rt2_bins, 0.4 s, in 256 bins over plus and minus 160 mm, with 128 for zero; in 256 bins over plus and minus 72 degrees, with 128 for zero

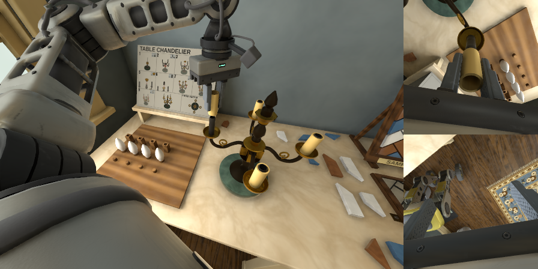R 250 -390 441, 0 0 -100, 0 -100 0, 110. L 389 218 313, 0 0 -100, -91 42 0, 25. Base. Head 36 44. Camera 106 49 510, 58 43 -69, 59 -80 0

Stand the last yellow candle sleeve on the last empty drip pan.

0 128 128 128 128 128 128 0 128 128 106 128 128 128 208 128 128 128 128 128
